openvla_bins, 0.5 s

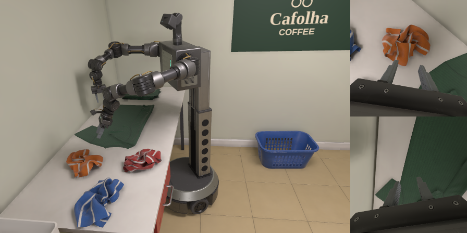R -584 -127 1908, 4 89 46, 93 -20 30, 41. L -460 105 1455, -43 87 25, -35 -42 84, 51. Base. Camera 1723, -4 -89 -46

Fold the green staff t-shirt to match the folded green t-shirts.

128 128 129 128 130 129 94 128 128 128 128 128 128 119 143 126 69
